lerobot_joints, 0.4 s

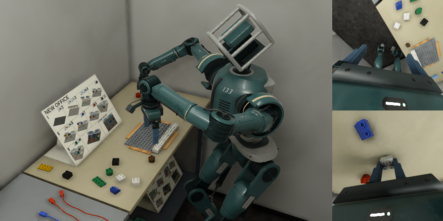R joints 71 97 -94 93 -90 67 17, 305 -582 33, -1 -2 -100, 36 93 -2, 31. L joints 111 29 -91 90 -72 99 -118, 468 110 297, 0 0 -100, 0 -100 0, 110. Torso joints 378. Base. Camera 780 1214 1103, -27 -81 -52, -95 32 1
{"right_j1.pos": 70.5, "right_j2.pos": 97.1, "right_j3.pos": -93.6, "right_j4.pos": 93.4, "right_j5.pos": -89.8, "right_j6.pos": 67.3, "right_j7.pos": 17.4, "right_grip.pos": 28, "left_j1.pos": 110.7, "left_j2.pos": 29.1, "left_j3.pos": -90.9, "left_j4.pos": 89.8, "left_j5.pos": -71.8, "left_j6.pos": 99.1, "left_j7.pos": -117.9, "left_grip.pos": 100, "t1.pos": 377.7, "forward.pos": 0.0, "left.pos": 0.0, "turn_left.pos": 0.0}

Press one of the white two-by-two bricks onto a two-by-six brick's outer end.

{"right_j1.pos": 71.5, "right_j2.pos": 97.5, "right_j3.pos": -87.5, "right_j4.pos": 107.8, "right_j5.pos": -93.2, "right_j6.pos": 74.4, "right_j7.pos": 20.9, "right_grip.pos": 0, "left_j1.pos": 110.7, "left_j2.pos": 29.1, "left_j3.pos": -90.9, "left_j4.pos": 89.8, "left_j5.pos": -71.8, "left_j6.pos": 99.1, "left_j7.pos": -117.9, "left_grip.pos": 100, "t1.pos": 377.6, "forward.pos": 0.0, "left.pos": 0.0, "turn_left.pos": 0.0}
